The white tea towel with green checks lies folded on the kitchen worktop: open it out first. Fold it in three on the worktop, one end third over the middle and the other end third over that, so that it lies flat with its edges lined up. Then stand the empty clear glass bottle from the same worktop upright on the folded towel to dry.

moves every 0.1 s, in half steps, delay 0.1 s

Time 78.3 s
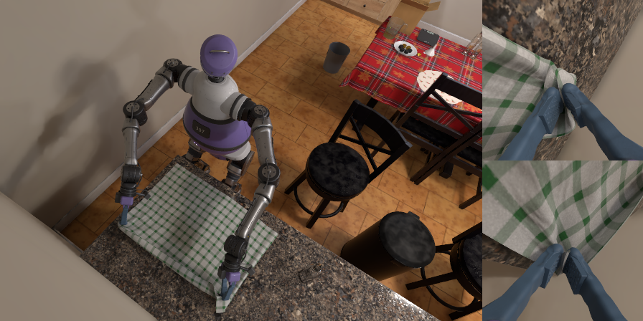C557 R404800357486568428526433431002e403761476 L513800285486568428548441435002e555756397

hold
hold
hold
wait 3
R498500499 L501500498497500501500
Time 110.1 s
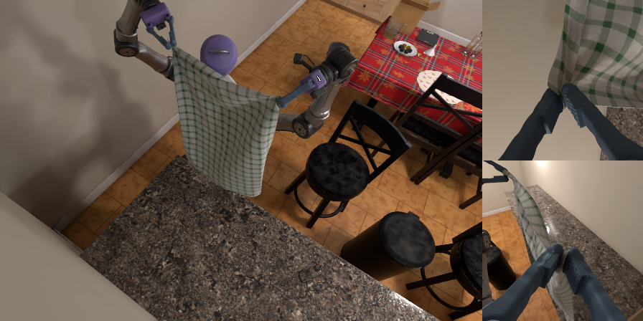C557 R460642448548532418414532461002e400693515 L542642393420532450496582558002e585704429

R535562553511498505500 L540562553507500490500e547540499
R517588525510500507500 L523588528508500488500e551562488
R504602506512498508500 L507602508508502488500e548574482
R500598500513498506500 L500598500507502490500
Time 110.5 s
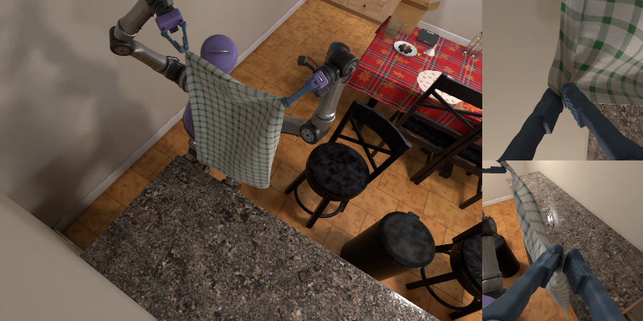C557 R467657458547539421412531463002e394696519 L549656404422540451503580560002e595712428

R500560500 L502560501505500494500
R499520502 L501520503
hold
hold
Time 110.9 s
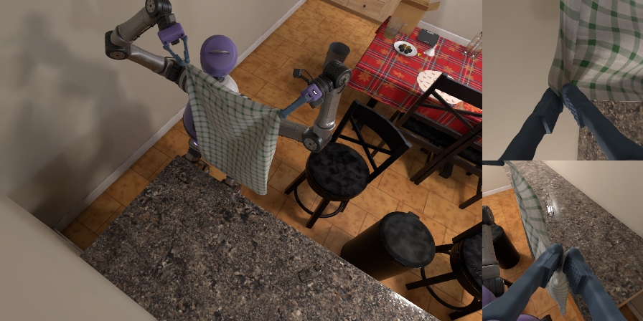C557 R467668458547543423412531464002e388701518 L549667404424544452506578562002e601722426

hold
hold
R499498502 L502500501
hold
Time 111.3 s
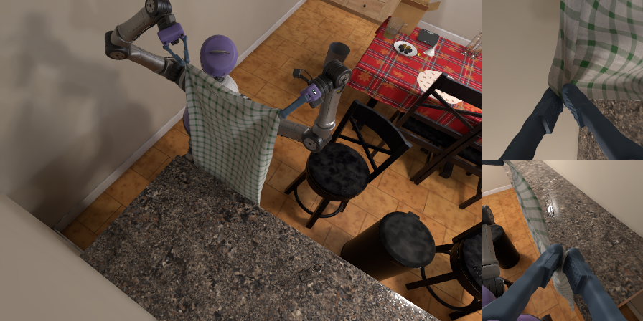C557 R467668458547543423412531464002e388701518 L549667404424544452506578563002e601722426

R500498500
hold
hold
L500500500
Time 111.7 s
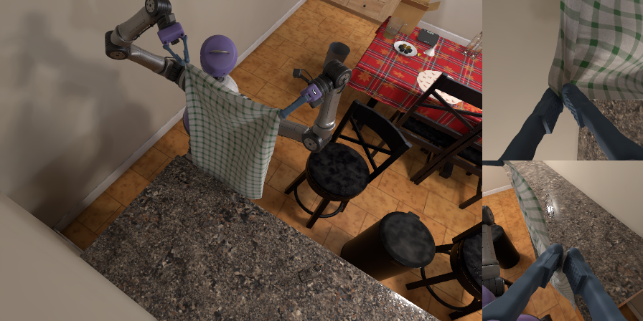C557 R467667458547543423412531464002e388701518 L549667404424544452506578563002e601722426

hold
hold
hold
hold
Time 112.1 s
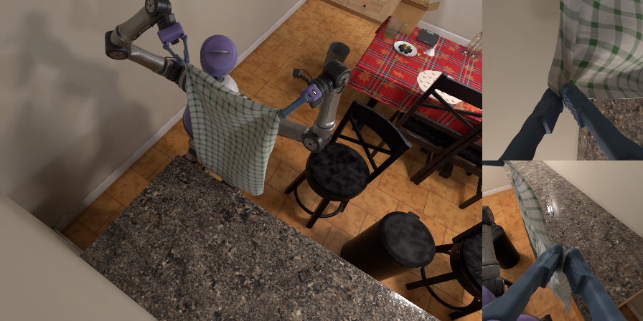C557 R467667458547543423412531464002e388701518 L549667404424544452506578563002e601722426

hold
hold
hold
hold
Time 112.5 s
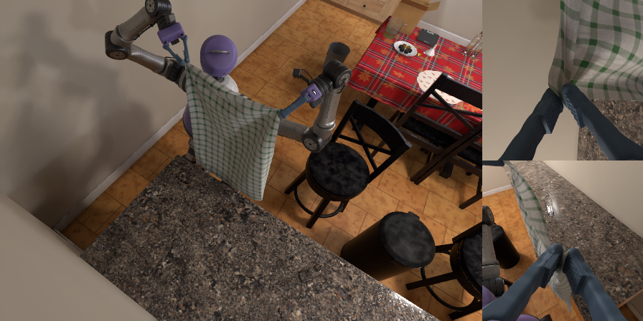C557 R467667458547543423412531464002e388701518 L549667404424544452506578563002e601722426

hold
hold
hold
hold
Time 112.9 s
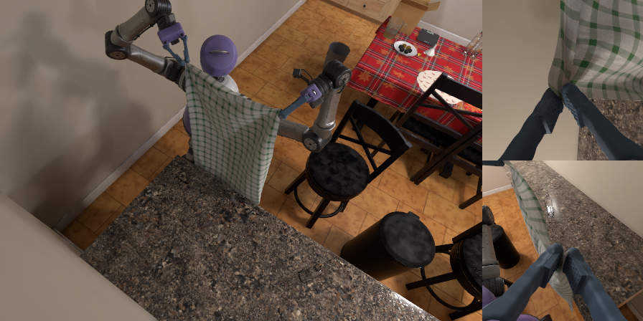C557 R467667458547543423412531464002e388701518 L549667404424544452506578563002e601722426

hold
hold
hold
hold
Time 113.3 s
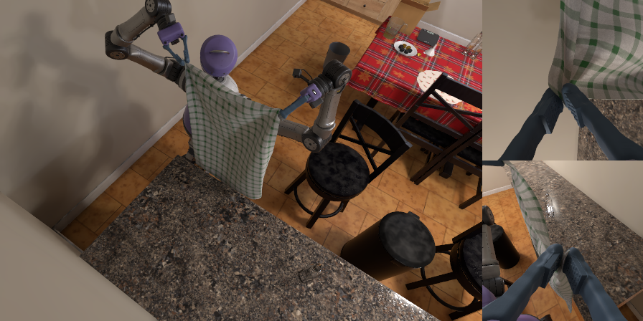C557 R467667458547543423412531464002e388701518 L549667404424544452506578563002e601722426

hold
hold
hold
hold
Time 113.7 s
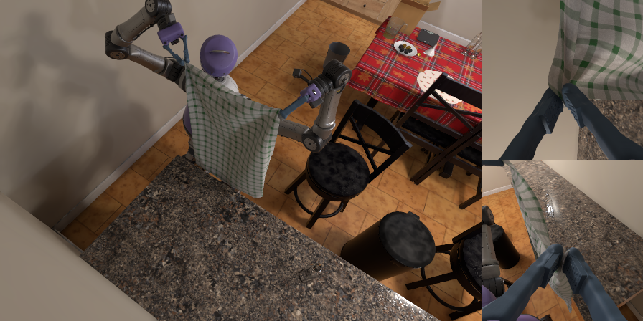C557 R467667458547543423412531464002e388701518 L549667404424544452506578563002e601722426

hold
hold
hold
hold
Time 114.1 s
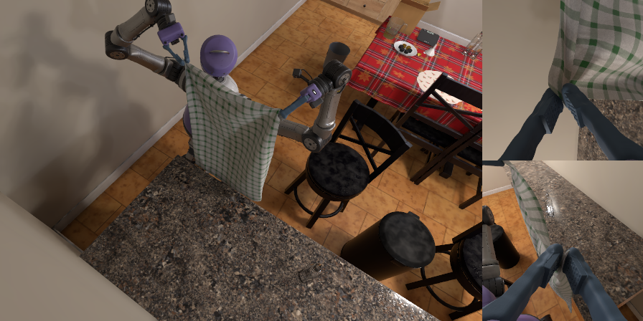C557 R467667458547543423412531464002e388701518 L549667404424544452506578563002e601722426

hold
hold
hold
hold
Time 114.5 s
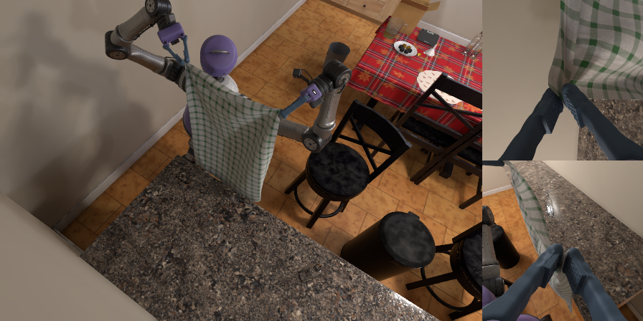C557 R467667458547543423412531464002e388701518 L549667404424544452506578563002e601722426

hold
hold
hold
hold
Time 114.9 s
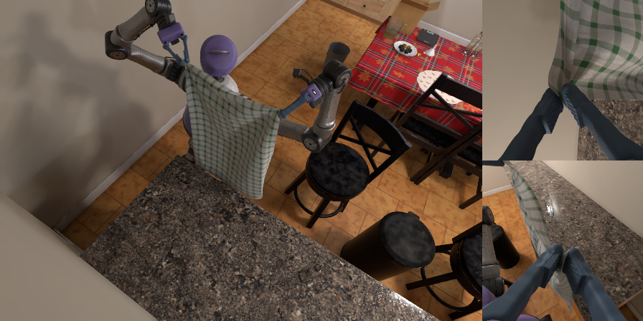C557 R467667458547543423412531464002e388701518 L549667404424544452506578563002e601722426

hold
hold
R479518469498504505500 L482520468494502493500
R461538436496506509500 L461540434489502486500
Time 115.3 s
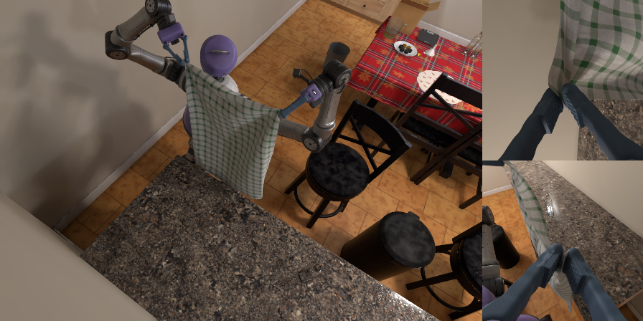C557 R467668457547543423412530464002e388701518 L548667403424544452506578562002e601722426

R452546421496508509500 L453548420488502484500
R451544423495508511500 L454548422487500485500
R455540429493508510500 L457546430487500485500e500520489
R455540429493508510500 L458546428487502485500e498516490
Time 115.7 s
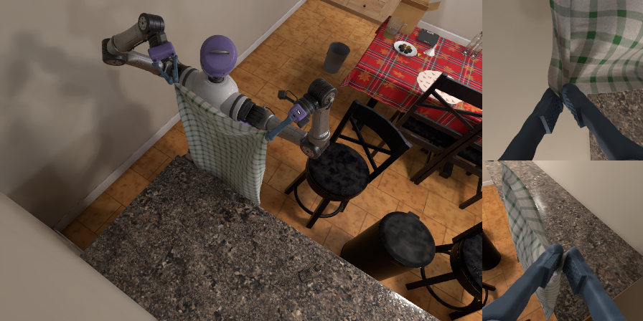C557 R456679438538544418407521468002e383708513 L537679384430549448518583553002e600728422

R452544426495508511500 L455546425487502485500e494514489
R450544425495508511500 L452546426487502485500
R453542429493508510500 L453546429485500485500
R452542430493508510500 L453546429485500485500
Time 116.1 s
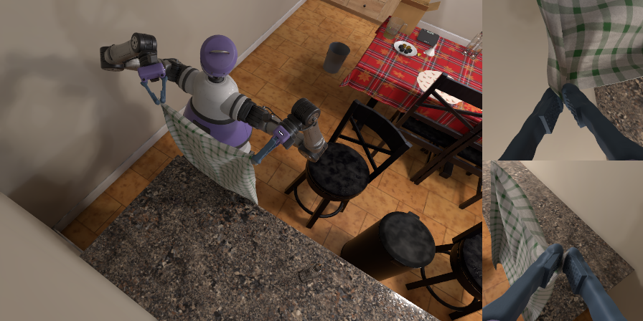C557 R446687424531543415405513472002e382713511 L528688370434551445528584546002e598730419

R450542430495508511500 L453544429487502485500
R451544428495508511500 L454546427487502485500
R453544429493508510500 L454546427487500485500
R455538434493508510500 L456542432486500487500e478500486
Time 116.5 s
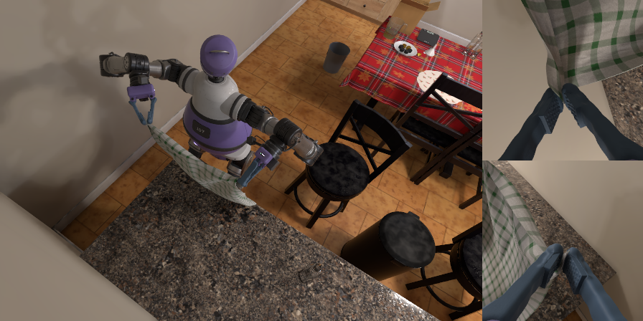C557 R436697408522542412403505477002e380719506 L518699354439553441538585537002e593732415

R471524461 L474526460491500491500
R492506490 L494508489
hold
hold
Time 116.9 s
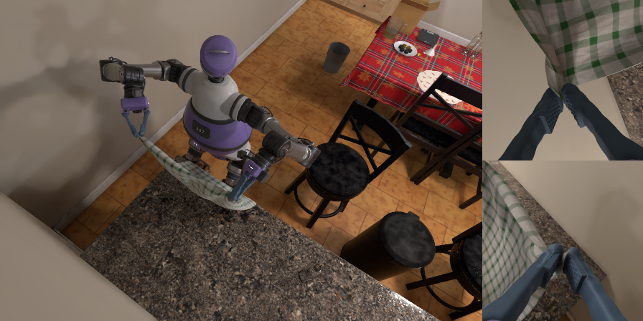C557 R431701401519540410402501480002e380723504 L513704346442553438543584532002e590732413

hold
hold
hold
hold
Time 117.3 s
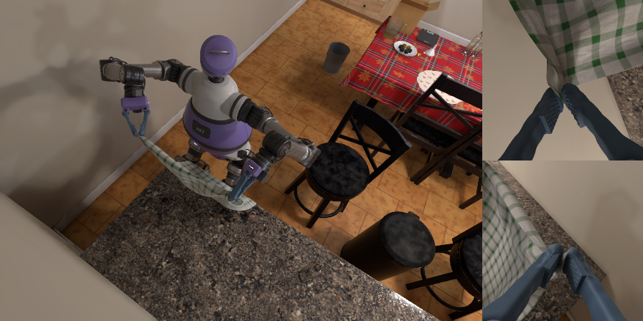C557 R431701401519540410402501480002e380722504 L513704346442553438543584533002e590732413

hold
hold
R500500500
hold
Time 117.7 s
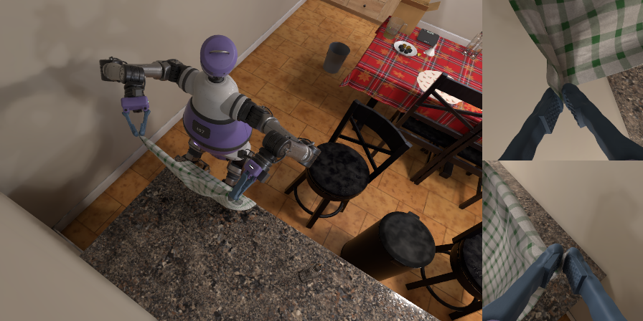C557 R431701401519540410402501480002e380722504 L513704346442553438543584533002e590732413

hold
hold
hold
hold
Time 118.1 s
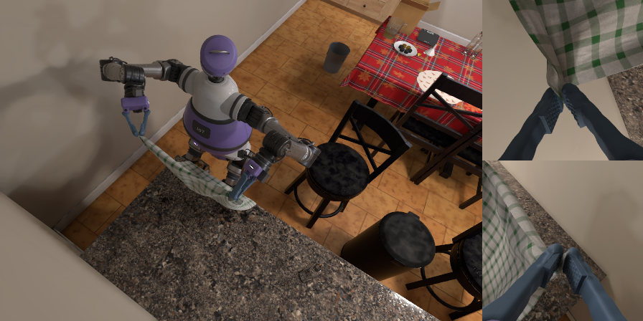C557 R431701401519540410402501480002e380722504 L513704347442553438543584533002e590732413

hold
hold
hold
hold
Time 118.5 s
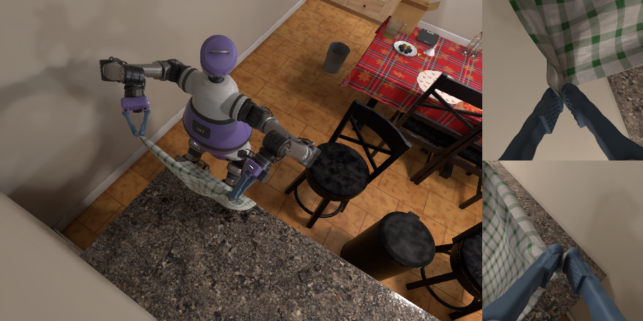C557 R431701401519540410402501480002e380722504 L513704347442553438543584533002e590732413

hold
hold
hold
hold
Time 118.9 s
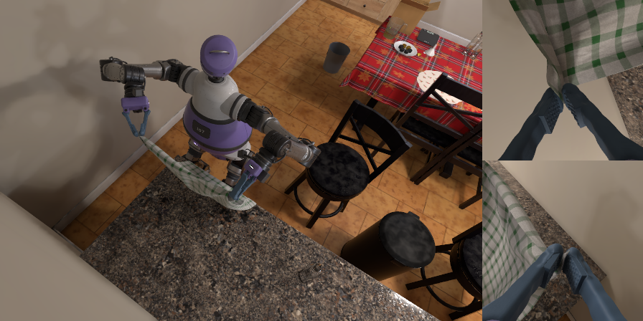C557 R431701401519540410402501480002e380722504 L513704347442553438543584533002e590732413

hold
hold
hold
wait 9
R517478532502498496500 L520488529503502503500
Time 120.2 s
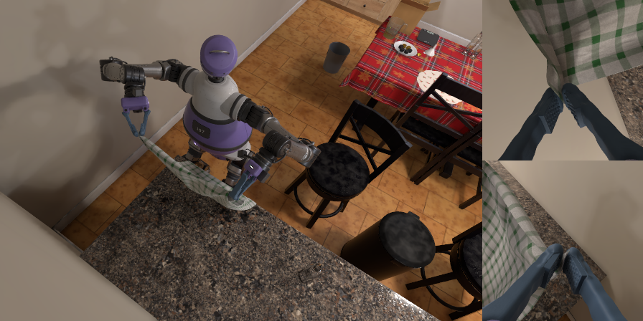C557 R431701401519540410402501480002e380722504 L513704347442553438543584533002e590732413

R534454561503494493500 L539478559504504506500
R544444577504492491500 L548472574504504506500
R543446576505492489500 L549474572506506505500
R539448570505492489500 L547476567506506505500
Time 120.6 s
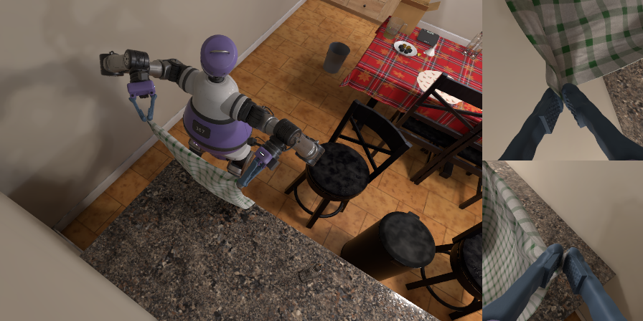C557 R439692414525541412403507476002e380719507 L521699359438552441540585534002e595734416

R539448570505492489500 L547476567506504505500
R542448573505492489500 L548474570506504505500e527500523
R541448575505492489500 L549472572506504505500
R541450575505492489500 L551470573506504505500
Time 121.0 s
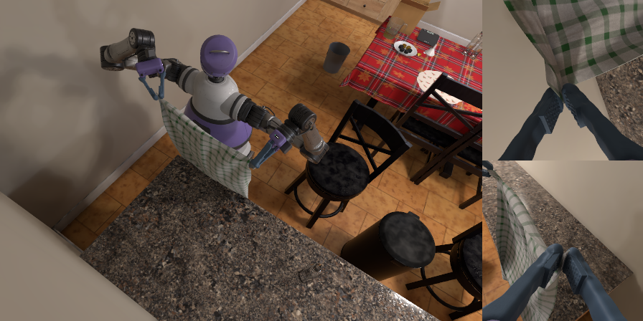C557 R448680429534541415406516470002e382712511 L531693374434552446537585536002e601735420

R543454574505492489500 L551468571506504505500
R545456575505492489500 L551466571506506505500
R546458578505492489500 L552464574506506505500
R546458578505492489500 L552462574506504505500
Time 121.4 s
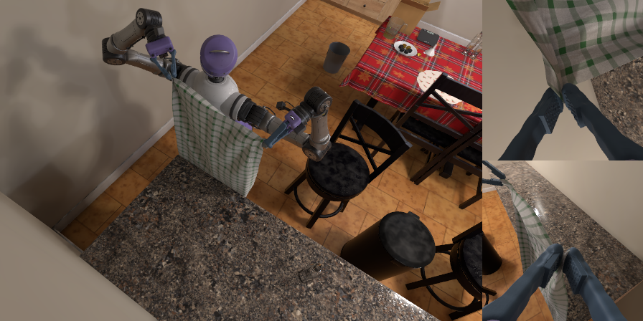C557 R458670446542541419409525466002e384706515 L541686390429551451535585538002e604735423

R542462572505492489500 L549464568506504505500
R526476545 L531478543
L513494515502500501500
L503500497
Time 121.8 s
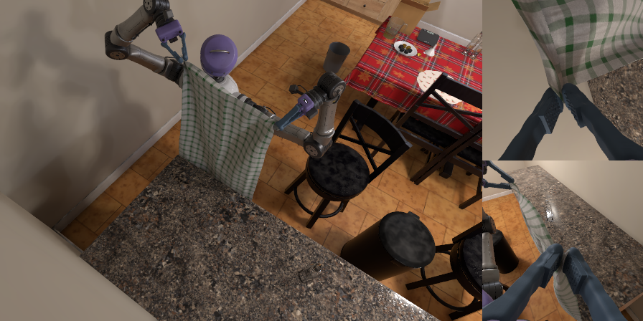C557 R466664458547540422412531463002e388701518 L549680402426550455533585540002e604731425

hold
hold
hold
hold
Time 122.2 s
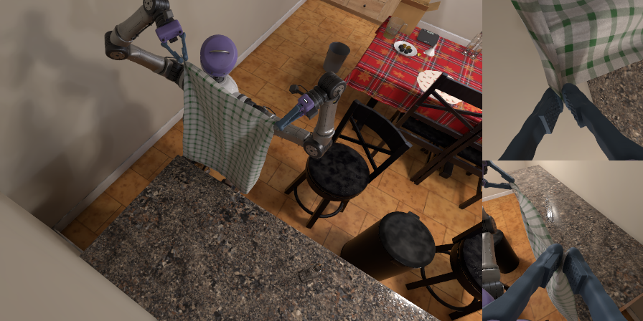C557 R466664457548540422413531463002e388701518 L549680402426550455533585541002e604731425

hold
hold
hold
hold
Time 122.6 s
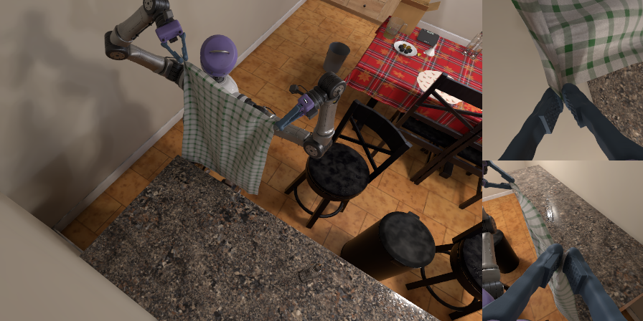C557 R466664457548540422413531463002e388701518 L549680402426550455533585541002e604731425

hold
hold
hold
hold
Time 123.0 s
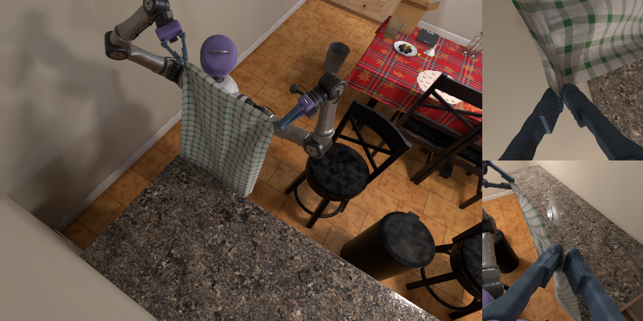C557 R466664457548540422413531463002e388701518 L549680402426550455533585541002e604731425

hold
hold
hold
hold
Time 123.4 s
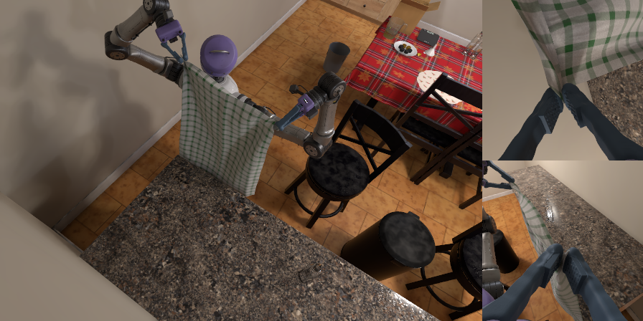C557 R466664457548540422413531463002e388701518 L549680402426550455533585541002e604731425

hold
hold
hold
hold
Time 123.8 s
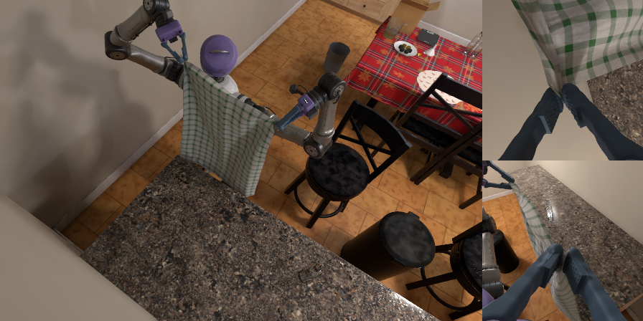C557 R466664457548540422413531463002e388701518 L549680402426550455533585541002e604731425

hold
hold
hold
hold
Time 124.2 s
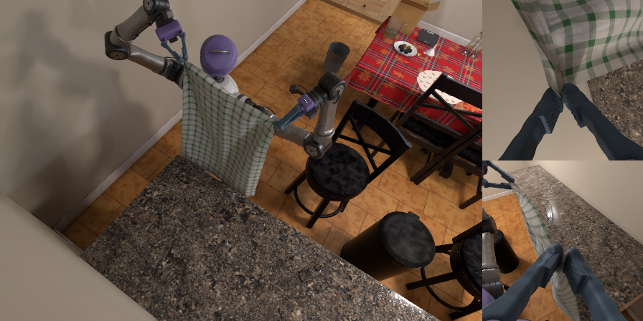C557 R466664457548540422413531463002e388701518 L549680402426550455533585541002e604731425

hold
hold
hold
hold
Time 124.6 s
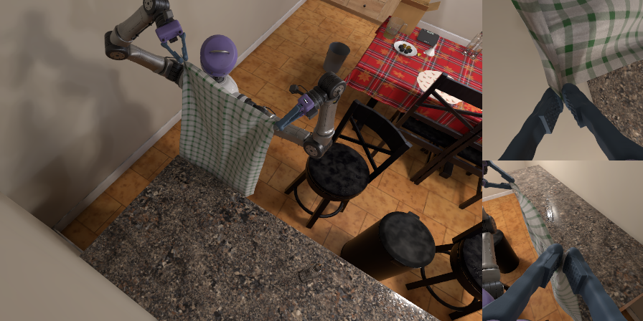C557 R466664457548540422413531463002e388701518 L549680402426550455533585541002e604731425

hold
hold
hold
hold
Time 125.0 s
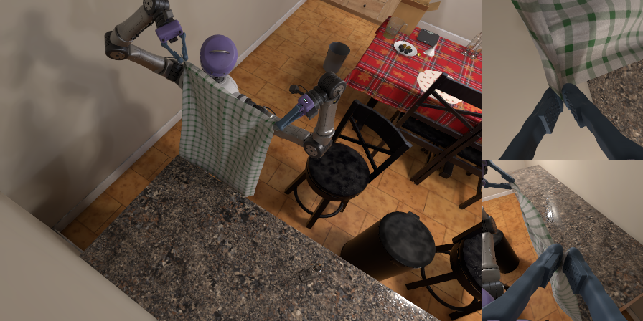C557 R466664457548540422413531463002e388701518 L549680402426550455533585541002e604731425

hold
hold
hold
hold
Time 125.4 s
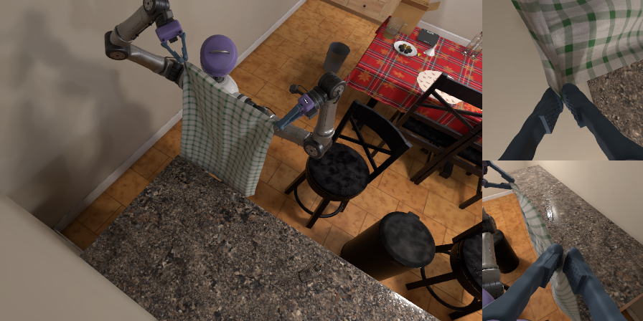C557 R466664457548540422413531463002e388701518 L549680402426550455533585541002e604731425

hold
hold
hold
hold
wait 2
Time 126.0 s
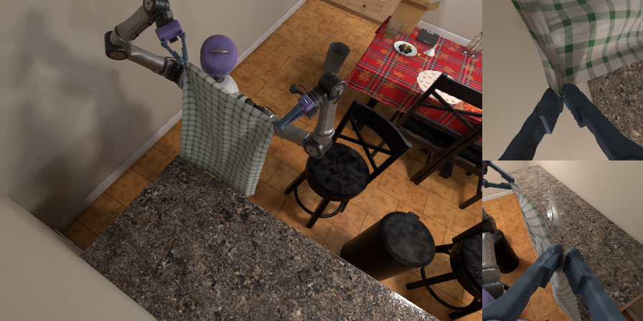C557 R466664457548540422413531463002e388701518 L549680402426550455533585541002e604731425

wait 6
R496506500502500501500 L503508497
R499546497507500503500 L504544495504500495500
R501588494510502507500 L508584493510502493500
R501606492511502509500 L509602491512502492500
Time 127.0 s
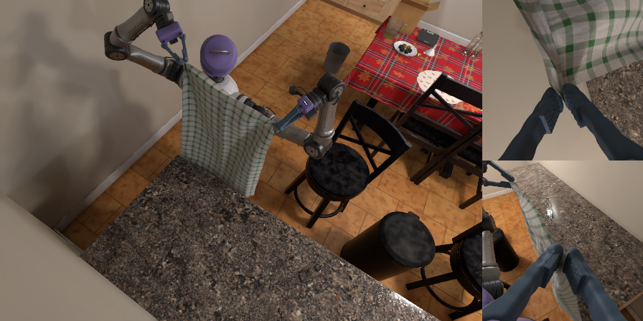C557 R466669457547542423412531463002e387702517 L549684402427552456534584541002e606734425

R502608495512502512500 L509604491512502492500
R502610495512502512500 L508604493513502490500
R501610494513502510500 L510606493511504490500
R501610494513502510500 L510606493511504490500
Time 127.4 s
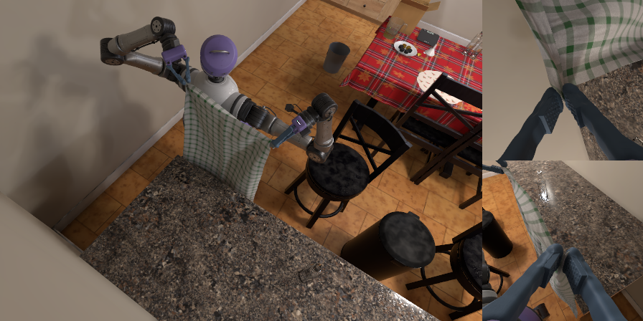C557 R468692456542551425409526467002e381709516 L550706401429559462539578548002e614750431

R502610495513502510500e493516497 L508604493513502490500e526558540
R500610491515502511500e489524491 L507602490513502490500e519554537
R494608484512502512500 L503600484510502492500
R483602468510502513500 L492594468505500489500
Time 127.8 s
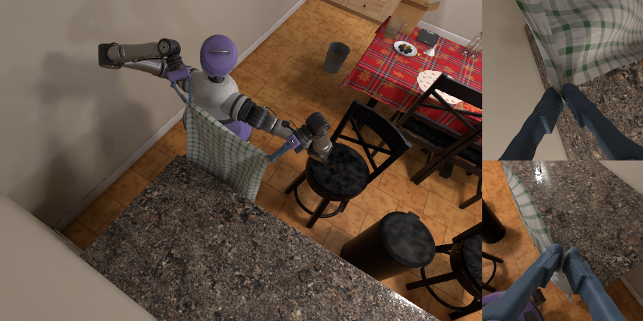C557 R468719454536562430407522471002e377716513 L551732399432567470546570554002e621765442

R472594455508504512500 L482586457499498488500
R461580441503504512500 L472570446492494488500
R450568430499506513500 L463558435487492490500
R445560423497506512500 L459550431485492489500
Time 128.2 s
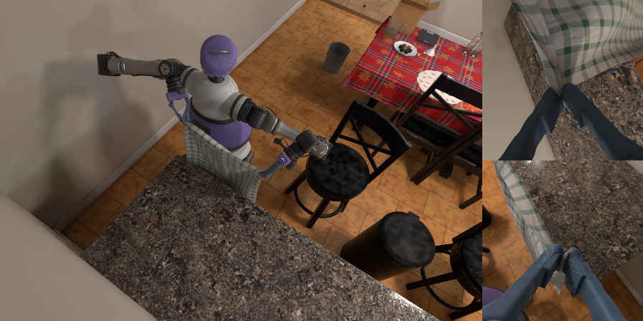C557 R464736445530567432405516473002e376723510 L547747391437571469550568554002e622766445

R443556422497506512500 L457546430485492489500
R443554422497506512500 L458544428484492491500
R444556420495506511500e496528489 L458544428483492490500
R444556420495506511500 L458544428483492488500
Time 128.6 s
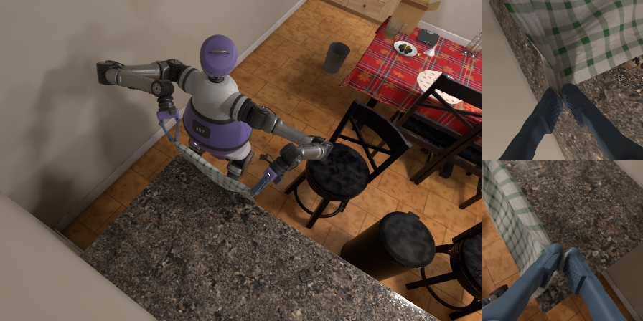C557 R452748427522567429403508477002e374731507 L537758376444572459552569550002e620762441

R445552427497504512500 L460542434485492489500
R465532456 L478526457490494493500
R485512485 L494508484
R496502500499502502500 L503500497
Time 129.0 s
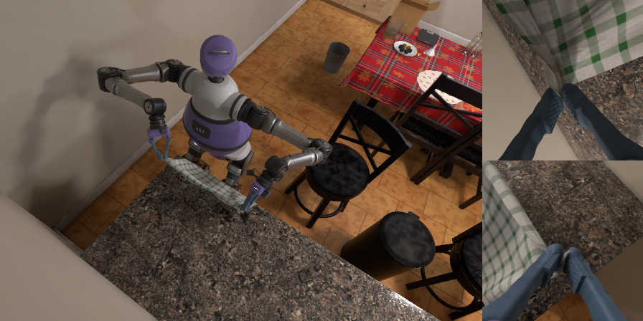C557 R443758413516567427402501479002e374737504 L529766363451571450555570546002e617757434

hold
hold
hold
hold
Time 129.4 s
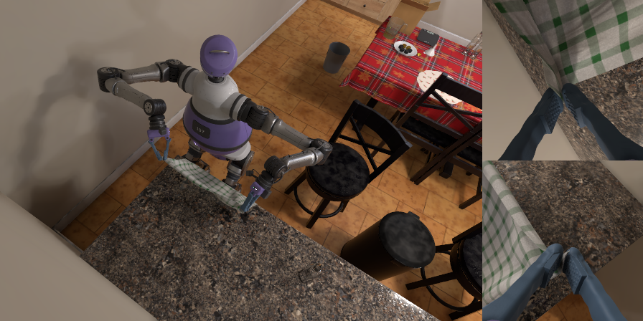C557 R443758413516566427402501480002e374737504 L529766363451571449555570545002e617757434

hold
hold
hold
hold
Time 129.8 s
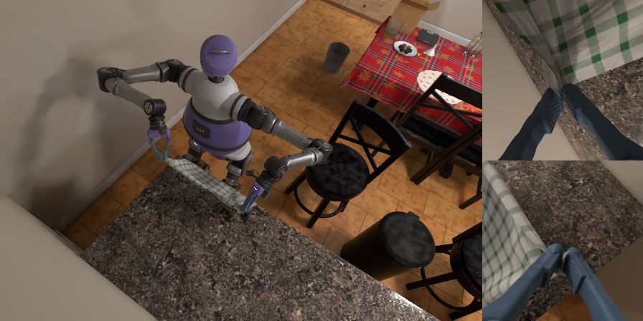C557 R443758413516566427402501480002e374737504 L529766363451571449555570545002e617757434

hold
hold
hold
hold
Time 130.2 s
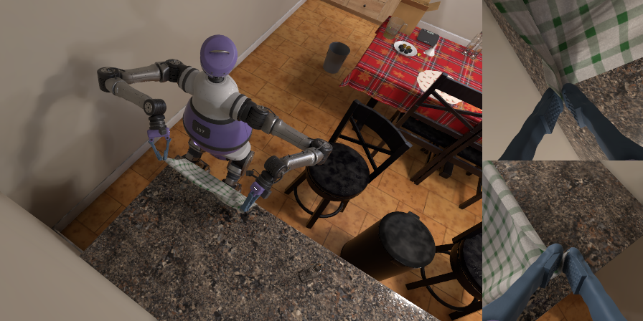C557 R443758413516566427402501480002e374737504 L529766363451571449555570545002e617757434

hold
hold
hold
hold
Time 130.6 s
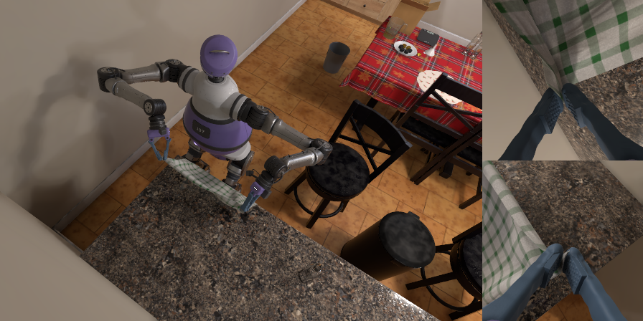C557 R443758413516566427402501480002e374737504 L529766363451571449555570545002e617757434

hold
hold
hold
hold
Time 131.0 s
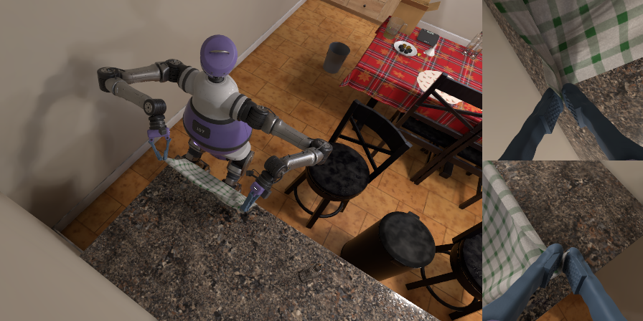C557 R443758413516566427402501480002e374737504 L529766363451571449555570545002e617757434

hold
hold
hold
hold
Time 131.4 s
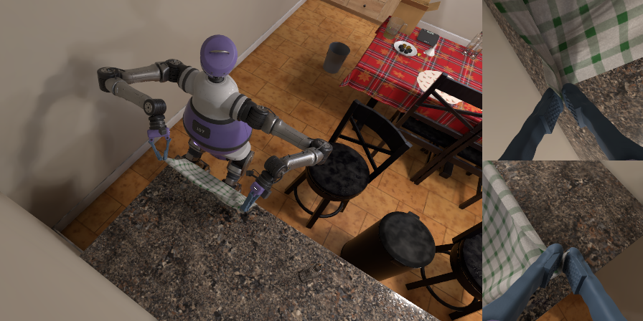C557 R443758413516566427402501480002e374737504 L529766363451571449555570545002e617757434

hold
hold
hold
hold
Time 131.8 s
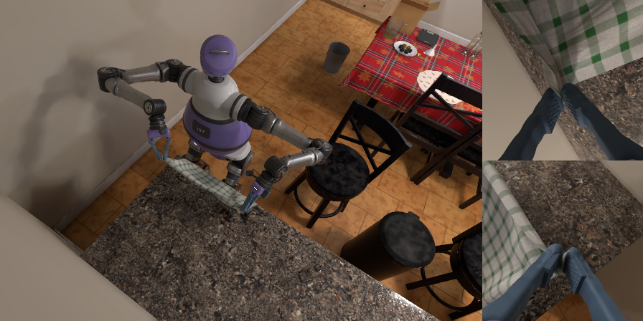C557 R443758413516566427402501480002e374737504 L529766363451571449555570545002e617757434

hold
hold
hold
hold
R475502469498502505500 L482502466496498498500
